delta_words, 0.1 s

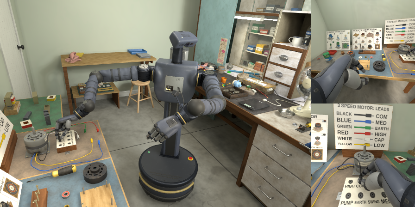R -486 661 913, -13 79 -60, -97 -21 -7, 0, tips 18 39 124, 16 59 126, 6 45 62, -10 43 56, -22 42 51. L 4 504 723, -52 82 25, 64 18 75, 8, tips 15 -30 125, 15 -62 125, 6 -44 74, -10 -40 66, -21 -39 60. Base. Camera 722, 2 43 90, 100 -4 0

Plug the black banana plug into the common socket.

R right 1 down 16 near 1 tipleft 2t500532484i507466481m500500500r500500500l500500500 L left 2 down 1 near 1 tipaway 0t500500499i500499500m500501500r500500500l500500500 B500500500
